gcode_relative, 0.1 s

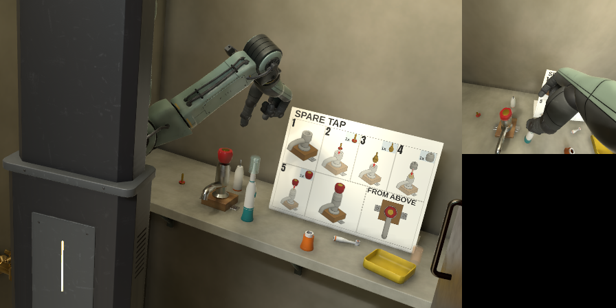R 427 -210 295, 21 30 -93, 88 -47 5, 42, tips 20 14 149, 20 97 150, 8 52 89, -13 48 80. Camera -1039 -495 758, 91 21 -36, 27 -96 11

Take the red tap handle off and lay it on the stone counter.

G91 G1 X0.5 Y4.0 Z-3.2 A-1.1 B0.0 C4.0 S41.7
